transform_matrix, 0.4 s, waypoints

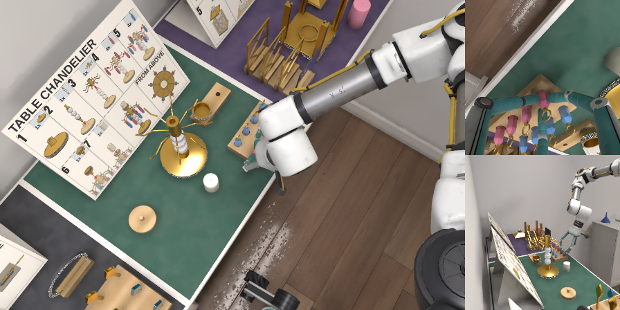R 377 -399 47, 33 -19 -93, 93 24 28, 14, tips 0 -11 199, 12 7 199, -12 7 199. Base. Camera 227 -51 1078, 19 -28 -94, -84 -54 -1
matrix: -0.170 0.930 0.325 0.377 0.952 0.240 -0.190 -0.399 -0.255 0.277 -0.926 0.047; gripper: 0.014; thumb: 0.000 -0.011 0.199; index: 0.012 0.007 0.199; middle: -0.012 0.007 0.199
base: 0.000 0.000 0.000

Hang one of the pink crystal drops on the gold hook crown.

matrix: -0.165 0.935 0.315 0.377 0.955 0.232 -0.187 -0.398 -0.248 0.270 -0.931 0.061; gripper: 0.000; thumb: 0.000 -0.004 0.197; index: 0.003 0.002 0.196; middle: -0.003 0.002 0.195
